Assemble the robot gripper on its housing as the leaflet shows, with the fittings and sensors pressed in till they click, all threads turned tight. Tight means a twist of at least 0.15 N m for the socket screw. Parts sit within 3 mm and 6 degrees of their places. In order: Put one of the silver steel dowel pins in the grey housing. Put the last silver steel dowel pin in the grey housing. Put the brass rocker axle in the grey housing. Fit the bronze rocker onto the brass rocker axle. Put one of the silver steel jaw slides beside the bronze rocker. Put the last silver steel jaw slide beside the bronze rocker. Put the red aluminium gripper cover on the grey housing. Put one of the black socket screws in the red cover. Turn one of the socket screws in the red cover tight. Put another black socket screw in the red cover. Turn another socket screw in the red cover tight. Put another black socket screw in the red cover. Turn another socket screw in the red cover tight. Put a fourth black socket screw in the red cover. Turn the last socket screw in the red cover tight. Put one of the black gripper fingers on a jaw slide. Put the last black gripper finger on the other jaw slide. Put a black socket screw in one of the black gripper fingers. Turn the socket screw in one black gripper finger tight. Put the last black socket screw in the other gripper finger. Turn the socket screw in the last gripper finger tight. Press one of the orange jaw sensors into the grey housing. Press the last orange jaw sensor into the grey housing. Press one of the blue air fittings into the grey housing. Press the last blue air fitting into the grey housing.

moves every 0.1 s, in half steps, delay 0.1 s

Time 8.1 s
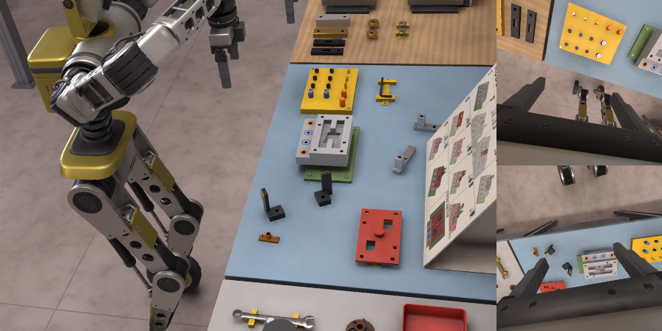C540 R465707580500600500513500599110e424662522 L504717664500600499486499401110e448673708

hold
B502500496
B507500486
B513500472
B520499459
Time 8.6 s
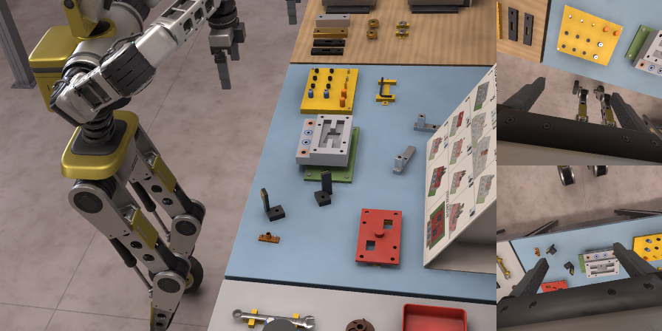C540 R466707576500600500517500598110e423662519 L509717658500600499482499402110e455673705

R502502496 L502500496 B526499448
L502500496 B530498438
L502500496 B533498431
B535498427
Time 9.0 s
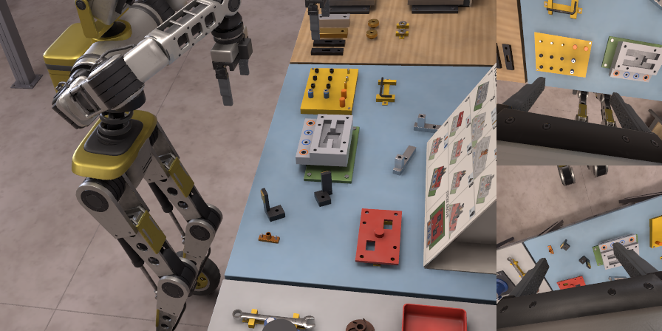C540 R469707557500600500535500594110e416662509 L526717630500600499465499406110e481673685

B536498425
B535497426
R498500499 B533497431
L498500499 B530498438
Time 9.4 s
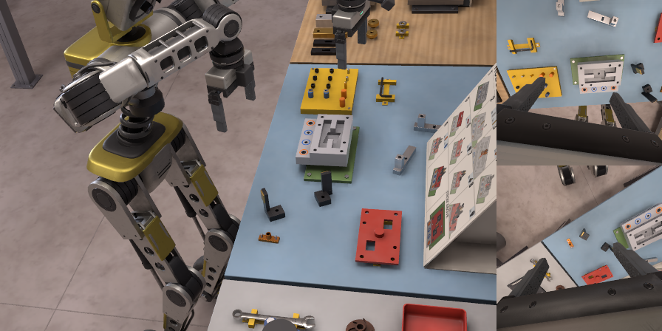C540 R468707533500600500554500584110e406662498 L540717592500600500445500416110e508673656

B526499447
R501498503 B520499457
B514500470
L498498504 B507500484
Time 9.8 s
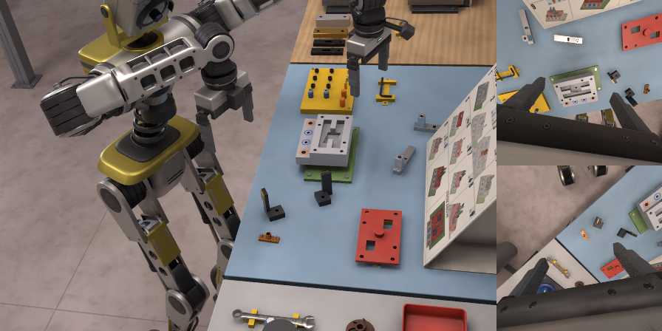C540 R465707519500600500565500576110e399662492 L544717568500600500435500424110e521673635

R500498504 L501498507
hold
hold
hold
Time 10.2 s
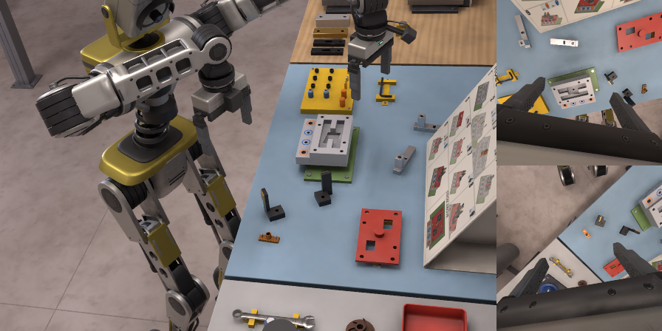C540 R465707519500600500566500576110e398662492 L544717567500600499434499425110e521673635

R501502498
hold
hold
hold
L499510517500496500460
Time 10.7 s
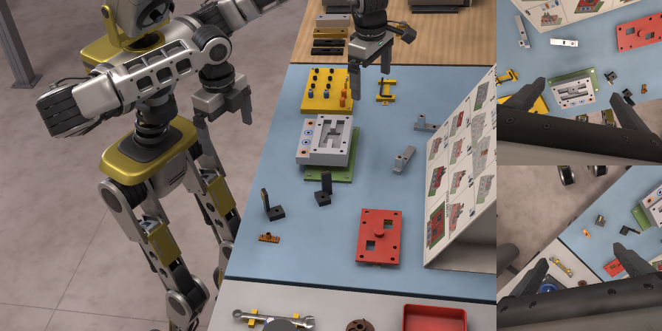C540 R465707519500600500566500575110e398662492 L544717567500600499434499425110e521673635

L498520540501492498460
L498534569501486498460
L497546592500482500460
L496554605499480502460
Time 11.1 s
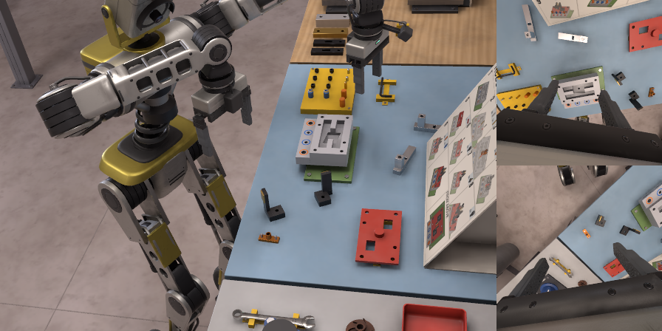C540 R465707519500600500566500575110e398662492 L543724581501600500442500419039e522678649

L496556609501478503487
L495558611502478501500
L495556611502478501500
L493556611500478500500
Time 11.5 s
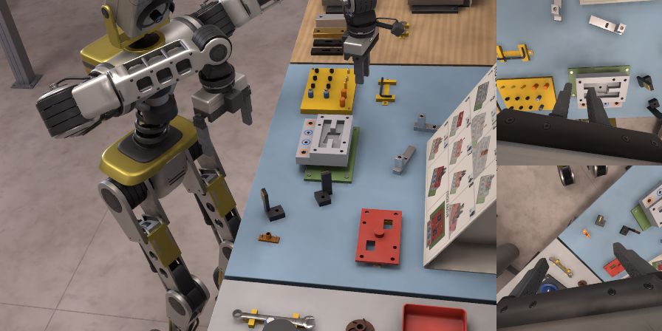C540 R465707519500600500566500575110e398662492 L543736605500600500456500410026e517689672

L493556611500478500500
L495558611502478501500
L495558611502478501500
L496556609502478501500
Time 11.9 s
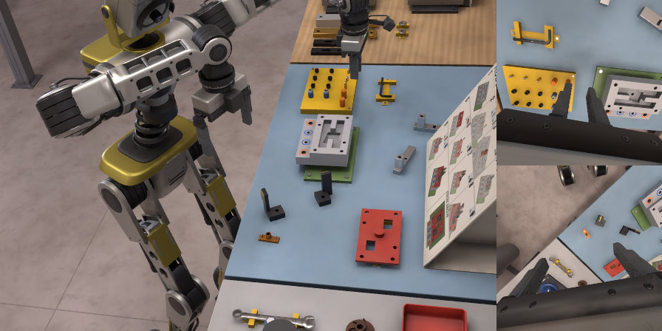C540 R465707519500600500566500575110e398662492 L541748629500600500471500404026e504704690

L496556609500478500500e423568556
L493556611500478500500e424564543
L493558606502480501500e424544539
L496560590502482501500e437522529
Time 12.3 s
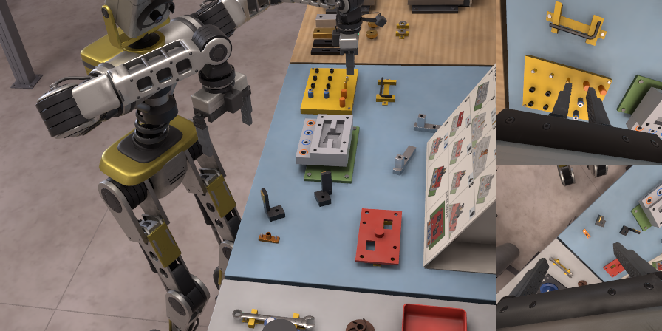C540 R465707519500600500566500575110e398662492 L540761652500600500487500401026e488717700

L499558567500486500500e455514518
L499546537e477508507
L499532513e489502504
L499514502e501502498
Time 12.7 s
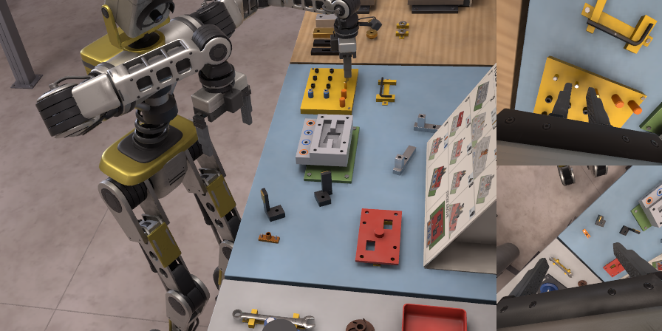C540 R465707519500600500566500575110e398662492 L540771662500600500493500400026e481718703

L500504500
hold
hold
L499514502
L499526506
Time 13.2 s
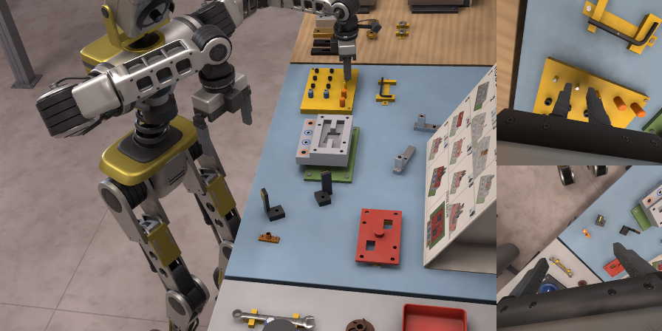C540 R465707519500600500566500575110e398662492 L540772662500600500493500400026e481719703

L499520506
hold
hold
L498500499500500500474
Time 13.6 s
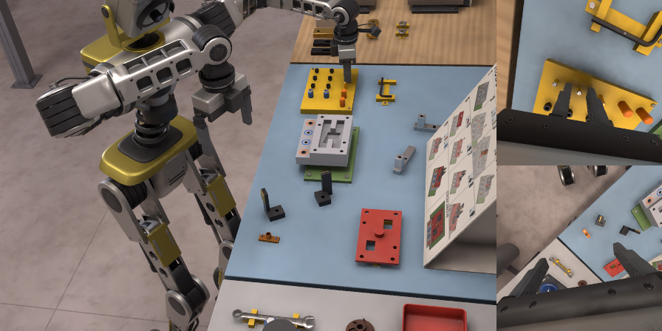C540 R465707519500600500566500575110e398662492 L540775663500600500493500400026e480719703

hold
L500500500
hold
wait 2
L500480500
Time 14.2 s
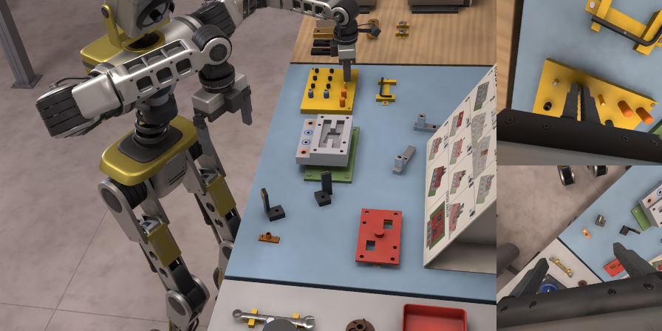C540 R465707519500600500566500575110e398662492 L540775663500600500493500400007e480719703

L499456497
L496430485500504500500e511498496
L488418467502510501500e519486495
L475438428502520501500e534472491
